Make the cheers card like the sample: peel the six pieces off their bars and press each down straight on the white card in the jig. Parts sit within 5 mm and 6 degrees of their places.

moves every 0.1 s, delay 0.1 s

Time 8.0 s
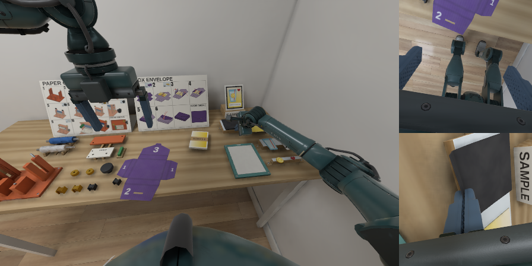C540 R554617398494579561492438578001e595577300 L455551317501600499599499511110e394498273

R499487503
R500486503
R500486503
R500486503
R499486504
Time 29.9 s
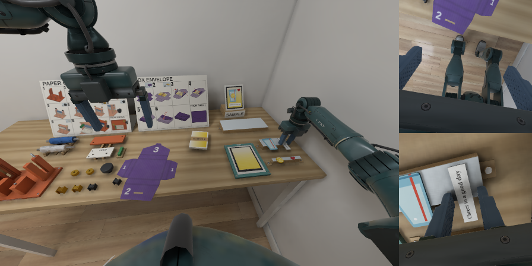C540 R609621371500600501600500510032e606569296 L455551317501600500599499511110e394498273

hold
hold
R500501500500500500493
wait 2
R500498500495500500500
R500493500491501499500
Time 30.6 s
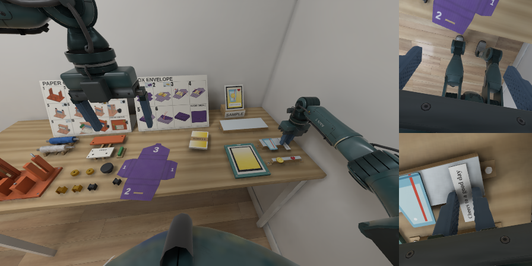C540 R609621371501600500600499510019e605569297 L455551317501600499599499511110e394498273

R498485498493502499504
R495481495498504500500
R487487489501511500500
R478496485501519500500
R471501483500525499500
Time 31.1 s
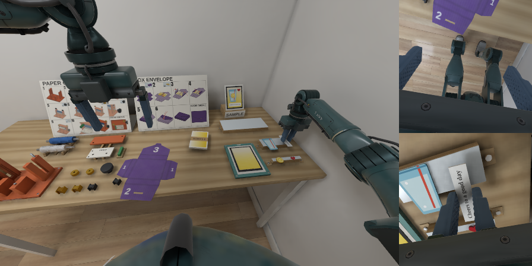C540 R606614369501600493600499501019e604566299 L455551317501600499599499511110e394498273

R468502482500528499500
R468503481501528499500
R468503480501528500500
R467503481501529500500e505508490
R467504481501529500500e504506492
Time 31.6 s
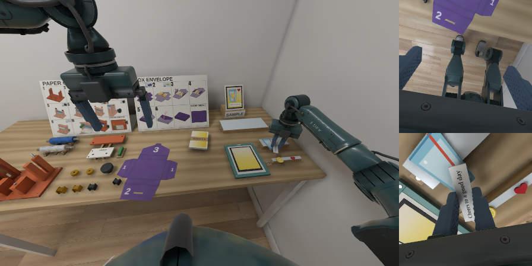C540 R589615360500600495589498454019e608574291 L455551317501600499599499511110e394498273

R468504481500529500500e504502494
R468503481500529500500e501504496
R468503482501528499500e498507497
R467504481501528499500e498504499
R468503481501529499500e497504501
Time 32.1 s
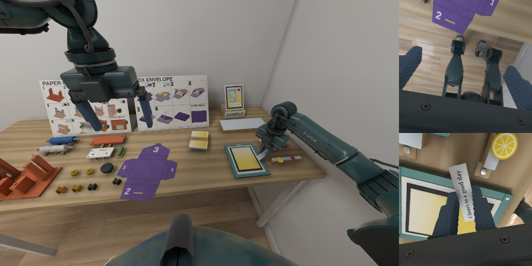C540 R572617350500600498553499415019e609576288 L455551317501600499599499511110e394498273

R470502483501528500500e496504502
R476503486500522500500e496501503
R483502490500515500500e497500503
R491501495500508500500
hold
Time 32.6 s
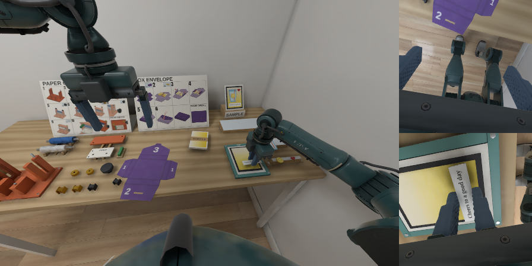C540 R558619342501600500512500401019e608578288 L455551317501600500599499511110e394498273

hold
hold
R499508499
R499515499
R499514499
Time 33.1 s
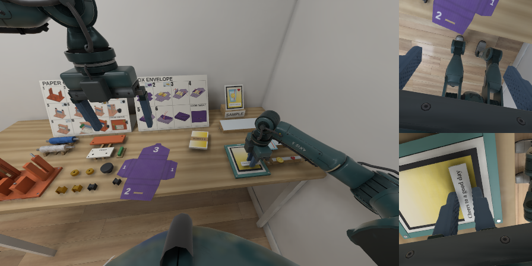C540 R557621341501600500510500401019e607578288 L455551317501600499599499511110e394498273

R499508500
R500504500
hold
R500501500500501500500
hold
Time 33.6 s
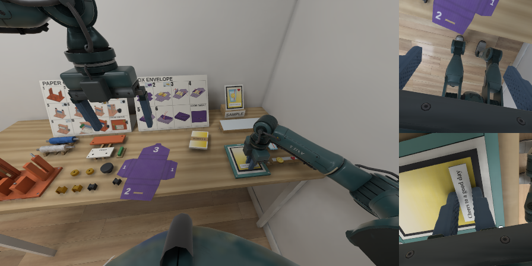C540 R556624341501600500510500401019e607579288 L455551317501600500599499511110e394498273

hold
R500501500500500500512
hold
hold
hold
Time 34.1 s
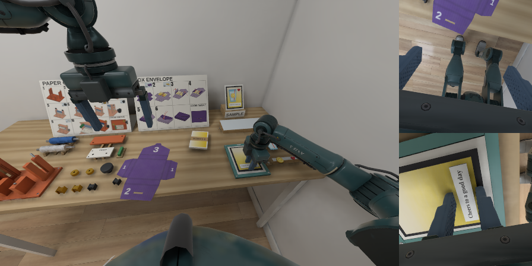C540 R556624341501600501510500400028e607579288 L455551317501600499599499511110e394498273

R500500499
R500496500
R500492503
R500492509
R499495514
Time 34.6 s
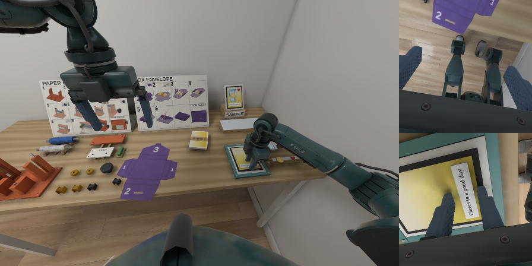C540 R556622342501600500510500400031e607579288 L455551317501600499599499511110e394498273

R499500512
R500504508
R500509503
R500510501
R500507500
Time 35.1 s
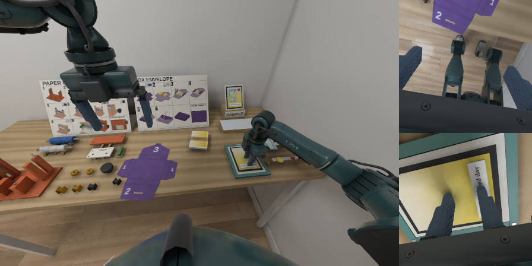C540 R556623347501600500510500400031e604579291 L455551317501600500599499511110e394498273

hold
hold
R500500499
R501492499500499500500
R504483500500496500500
R509477501501492500500
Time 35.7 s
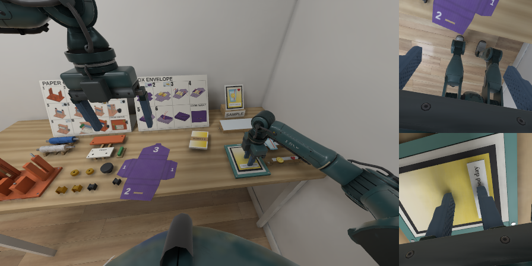C540 R556622346501600500510500401031e604579291 L455551317501600499599499511110e394498273

R519482501501483500500
R529491502500475500500
R534496502500471500500
R535496502500469500500
R535496502500468500500
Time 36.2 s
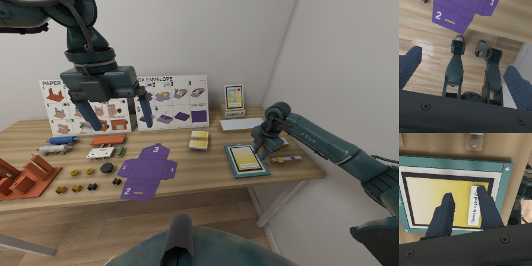C540 R568615347501600500543500410031e611572288 L455551317501600499599499511110e394498273

R535496502500468500500
R535496502500469500500
R535496502500469500500
R535496502501468500500
R535497502501468500500
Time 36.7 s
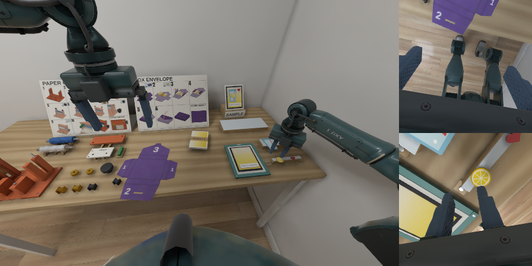C540 R587612348500600500586500449031e619565281 L455551317501600499599499511110e394498273

R535497502500468500500
R534496502500470500500
R527497501500475500500
R520498501500482499500
R510499501500490499500
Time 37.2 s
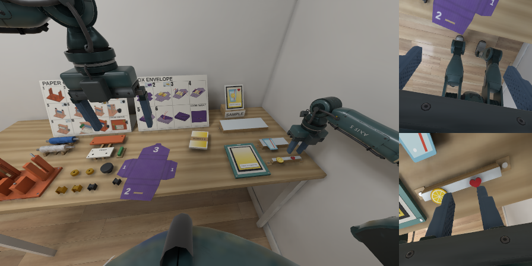C540 R605610348500600500600500501031e624560276 L455551317501600499599499511110e394498273

hold
hold
R500500500
hold
R501504500
R501511499
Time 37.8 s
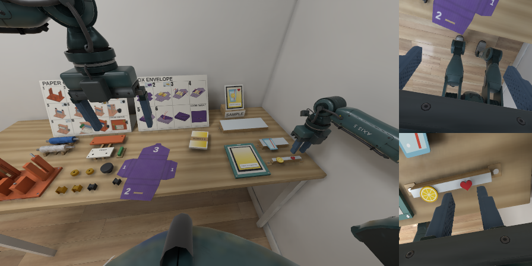C540 R607610349501600500599500510031e624559276 L455551317501600499599499511110e394498273

R501517499501500501500
R501521499
R500520500
R500516500
R500509500
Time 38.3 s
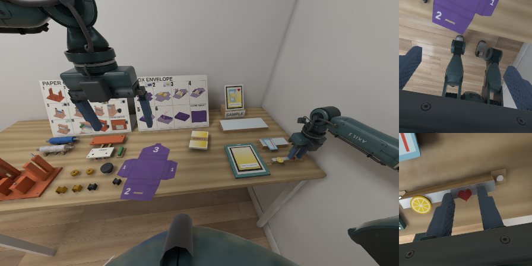C540 R608619348500600500599500510031e624561275 L455551317501600499599499511110e394498273

hold
hold
hold
R499503500499500500483
hold
R497503499500500501500
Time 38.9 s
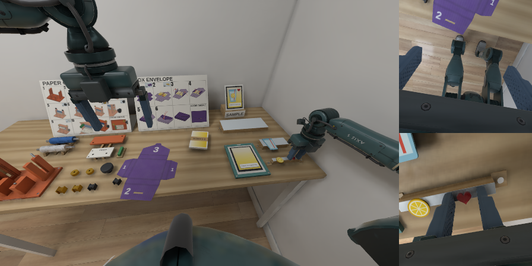C540 R608620349501600501600499510026e624562275 L455551317501600500599499511110e394498273

R500503499
R500503499500500501493
hold
R500501499497500500500
R500499499492500499500
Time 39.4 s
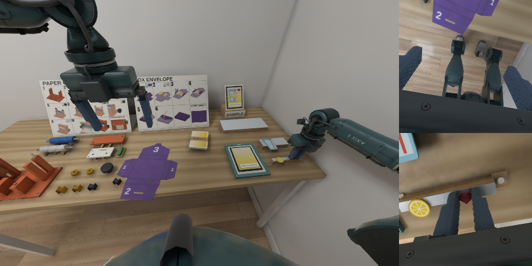C540 R608620349500600501600500510018e624562275 L455551317501600500599499511110e394498273

R499492500491500499500
R497482500
R489481502500500500500
R475489507
R462499513502500500500
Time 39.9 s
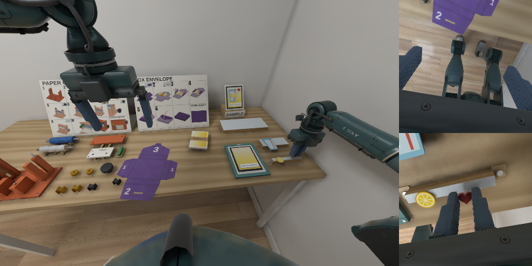C540 R607616348501600492600500510018e621562280 L455551317501600499599499511110e394498273

R454504517503500500500
R450504518503499501500
R449505518503500501500
R450505519503500501500
R451505519503500500500
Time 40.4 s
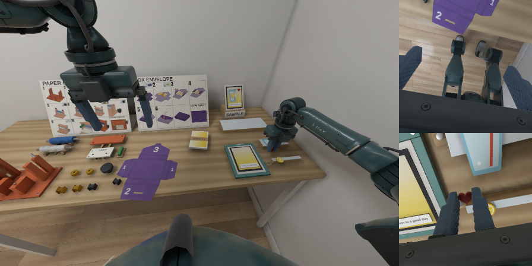C540 R582616357500600497600500510018e611568291 L455551317501600500599499511110e394498273

R457504516503500500500
R468504511
R481502507502500501500
hold
R499500500500500500500
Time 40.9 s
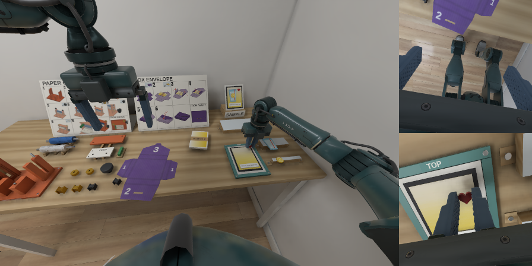C540 R563618365500600501599500510018e600571300 L455551317501600499599499511110e394498273

hold
hold
R500509500
R500518499
R500517499
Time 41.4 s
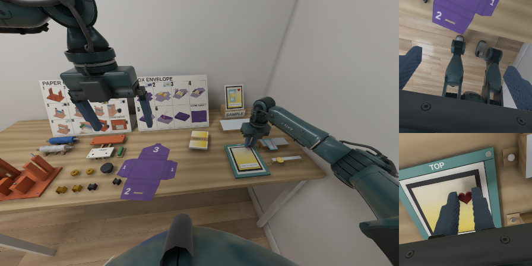C540 R562619365500600501600500510018e599572300 L455551317501600499599499511110e394498273

R500509500
hold
hold
hold
R500502500500500500539
hold
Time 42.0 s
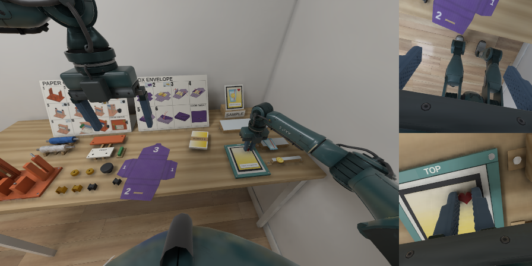C540 R562624365500600501599500510018e599573299 L455551317501600499599499511110e394498273

hold
R502502500
hold
hold
hold
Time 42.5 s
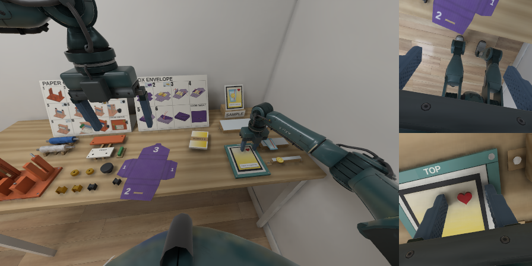C540 R562624365500600501600500510051e599573299 L455551317501600499599499511110e394498273

hold
R498498500
R497493499
R491490498
R482492497
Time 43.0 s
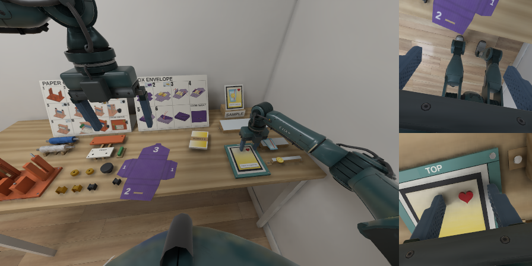C540 R561623365500600501599500510057e599573299 L455551317501600499599499511110e394498273

R479497497
R485502498
R492507498
R497510499
R499509500
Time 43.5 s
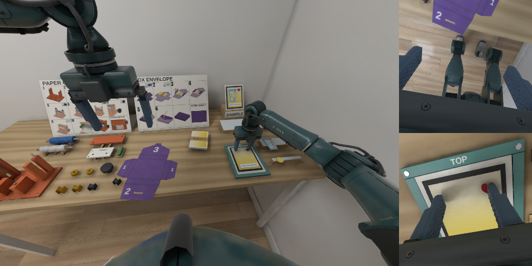C540 R554622363500600501600500510057e596574301 L455551317501600499599499511110e394498273

hold
hold
hold
R500500500
R501493500
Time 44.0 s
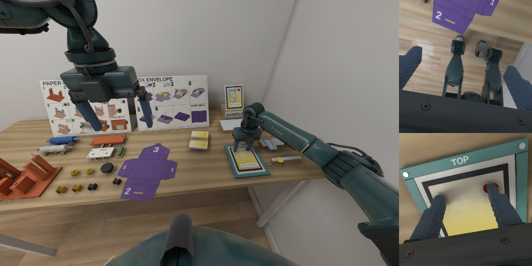C540 R553623364501600502600499510057e595574302 L455551317501600500599499511110e394498273

R504484501
R509478502
R524481504
R539488508
R548492510
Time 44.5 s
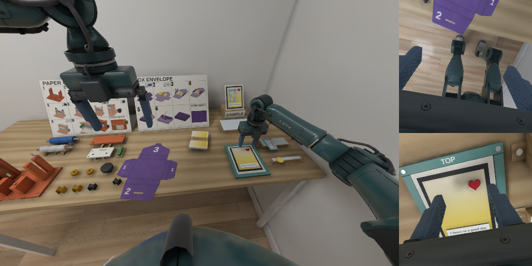C540 R561615365500600501600500510057e598571301 L455551317501600499599499511110e394498273

R550493510499500500500
R550493510
R547493510
R537494508
R526496505
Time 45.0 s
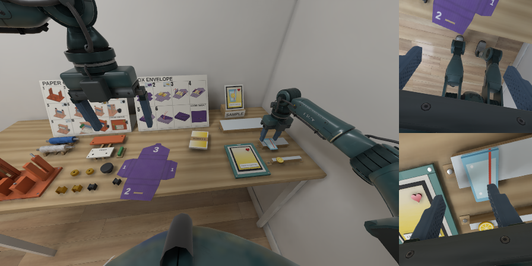C540 R587611369500600500600500510057e606565298 L455551317501600499599499511110e394498273

R513498503
hold
hold
hold
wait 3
R499500499
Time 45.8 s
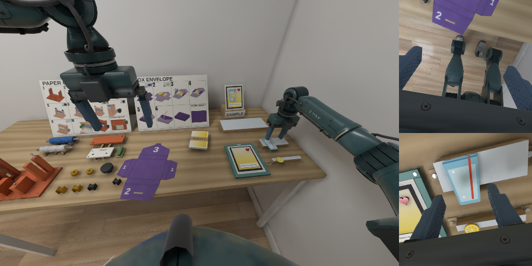C540 R591610370500600500600500510057e607563298 L455551317501600499599499511110e394498273

hold
R500500500
hold
R500501500
R500507500
R501513501
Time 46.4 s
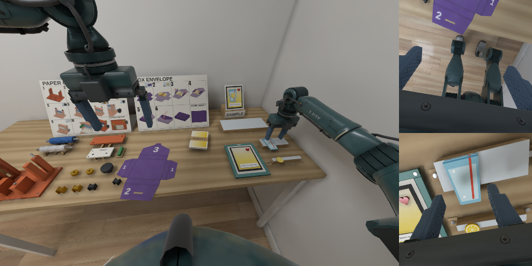C540 R591611370500600500599500510057e607563297 L455551317501600499599499511110e394498273

R501518501
R501520501
R500518500
R500512500
R500505500500501500500
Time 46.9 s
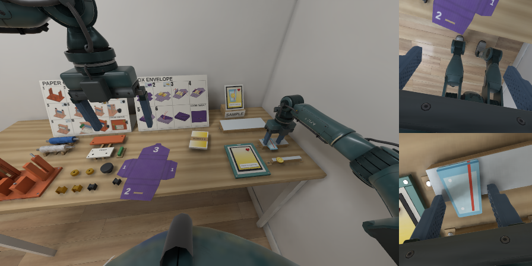C540 R592619371500600500599500510057e606566297 L455551317501600499599499511110e394498273

hold
R500501500
hold
R500501500500500500483
hold
hold
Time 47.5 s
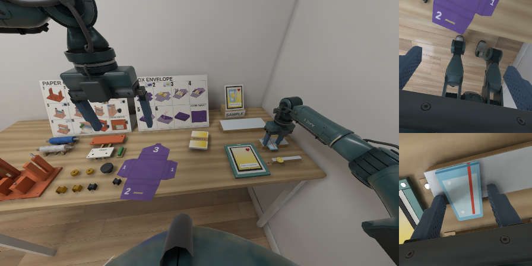C540 R592620371501600500600499509052e606567297 L455551317501600499599499511110e394498273

hold
R501500500499500500500
R501498500495500500493
R499493500492500500500
R497486498494500499504
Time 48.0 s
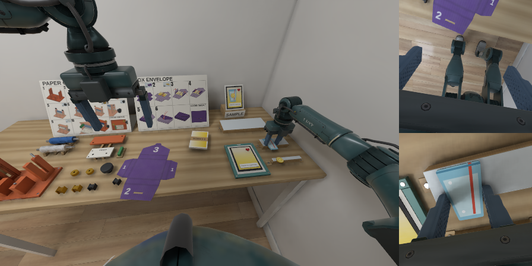C540 R592620370500600497600500509044e604566299 L455551317501600499599499511110e394498273

R493482495
R478489489501500500500
R462498484502500501500
R452505480502500500500e500515493
R448506479503500501500
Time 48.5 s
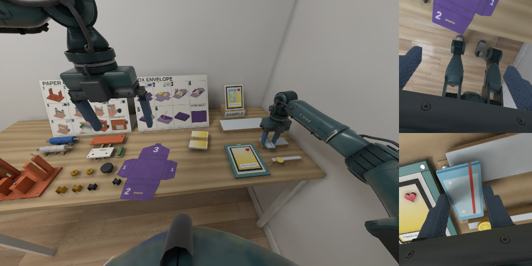C540 R582615366501600494600500509044e604566299 L455551317501600499599499511110e394498273

R447507478503500501500
R450506479503500501500
R459505483
R471504488501500500500
R486502495
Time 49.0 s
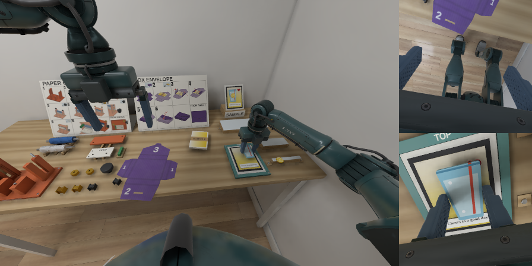C540 R556618356500600499600500510044e601573298 L455551317501600499599499511110e394498273

hold
R500500500500500501500
hold
R500502500
R500508500
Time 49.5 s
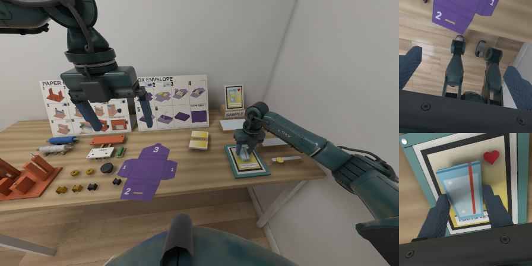C540 R552619355500600500600500509044e600574298 L455551317501600499599499511110e394498273

R500514501
R500513501
R500508500
R500504500
hold
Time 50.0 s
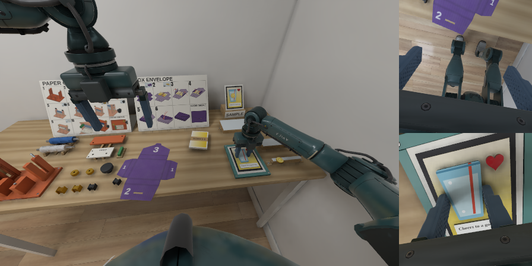C540 R552624355500600500600500509044e599576297 L455551317501600499599499511110e394498273

hold
hold
R500501500500500500510
R500501500500500500509
hold
hold
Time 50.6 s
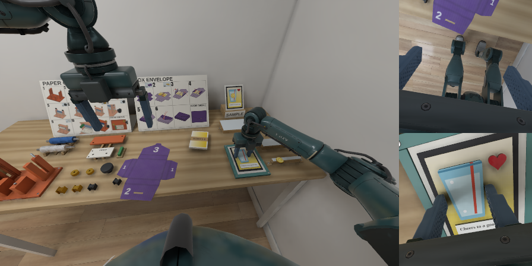C540 R552624355500600500600500510052e599576298 L455551317501600500599499511110e394498273

R502498500
R503494500
R508492502
R518493504
R520497504
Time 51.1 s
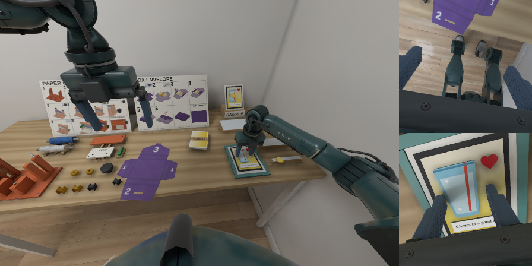C540 R555622355500600500600500509053e600575297 L455551317501600499599499511110e394498273

R514502503
R507507501
R503510500
R501509500
R500506500
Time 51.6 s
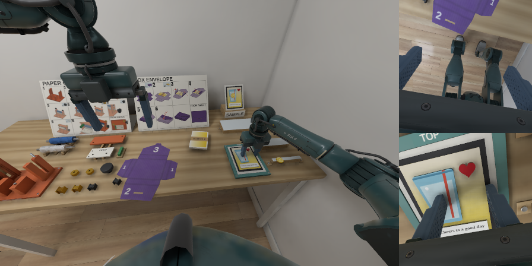C540 R560623356500600500600500510053e603574295 L455551317501600499599499511110e394498273

hold
hold
R500500500
R501493500
R505483498
R512476496
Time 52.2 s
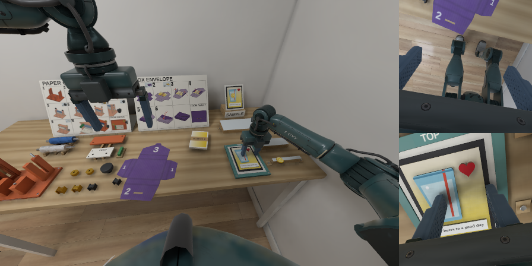C540 R560622356500600499600500510053e603574295 L455551317501600499599499511110e394498272

R529479491
R545486486
R553490483500500500500
R552490483
R542492486
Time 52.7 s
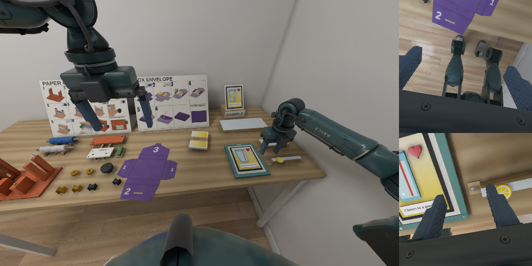C540 R581612349500600500600500509053e615567286 L455551317501600499599499511110e394498273

R529494491
R515498496
R505500499500500500500
hold
hold
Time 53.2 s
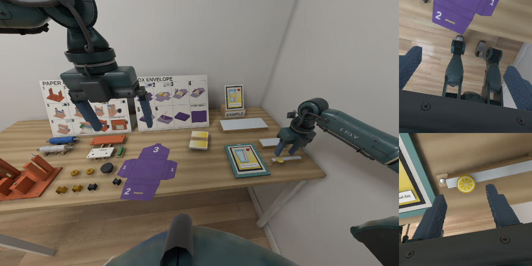C540 R591610346500600500600500509053e622562278 L455551317501600499599499511110e394498273

R500506500500500500489
R500513500
R500519500
R500521500
R500518500
